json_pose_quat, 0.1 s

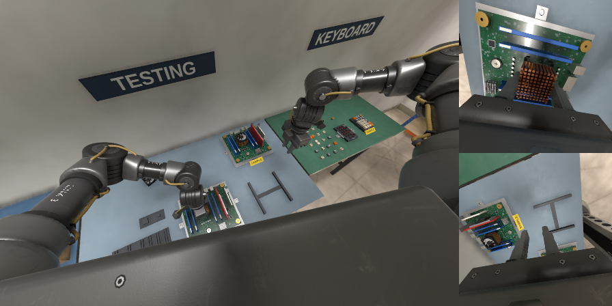R 442 -339 268, 0 0 -100, -99 -13 0, 28. L 311 79 74, 0 0 -100, 98 21 0, 58. Base. Camera 119 -14 813, 53 -11 -84, -20 -98 0
{"right": {"position": [0.442, -0.339, 0.268], "rotation": [0.000, -0.751, 0.660, 0.002], "gripper": 0.028}, "left": {"position": [0.311, 0.079, 0.074], "rotation": [0.001, 0.629, 0.777, 0.000], "gripper": 0.058}, "base": [0.000, 0.000, 0.000]}

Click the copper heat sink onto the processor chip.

{"left": {"position": [0.311, 0.080, 0.073], "gripper": 0.048}}
